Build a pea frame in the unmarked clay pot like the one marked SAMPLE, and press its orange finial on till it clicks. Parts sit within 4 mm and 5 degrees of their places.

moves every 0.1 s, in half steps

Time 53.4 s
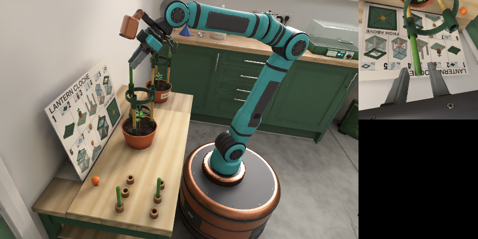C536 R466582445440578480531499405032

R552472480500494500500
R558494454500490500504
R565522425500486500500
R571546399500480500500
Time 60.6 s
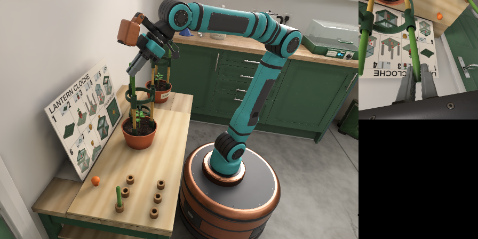C536 R468582422443577471546500411011

R503514501
R502512499
R502514499
R502514499
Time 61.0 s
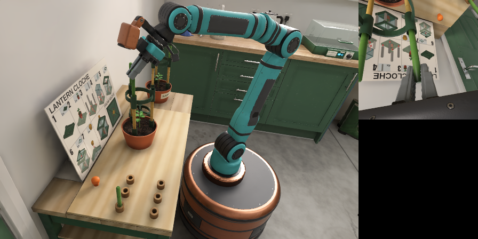C536 R467584422443577471546500411011

R503514501
R503514501
R503514501
hold
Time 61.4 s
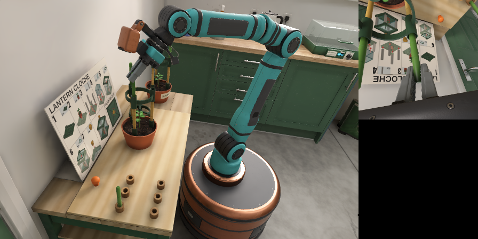C536 R468587422443577471546500411011

hold
hold
hold
R502500499500500500521
hold
